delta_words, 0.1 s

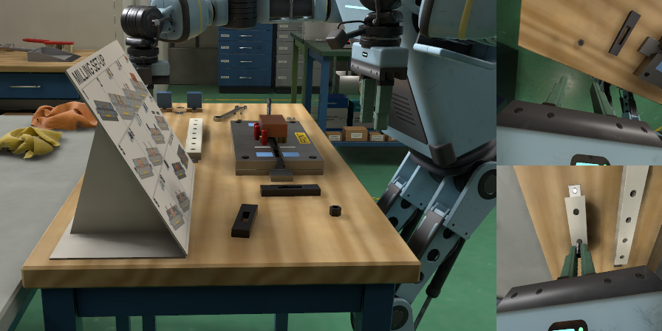R -231 293 1322, 0 100 0, 98 0 19, 8. L 212 212 955, 0 100 0, -24 0 97, 44. Base. Camera 375, 1 30 95, 100 -2 0

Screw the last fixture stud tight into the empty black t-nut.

R up 5 close 8 L right 0 B500500500
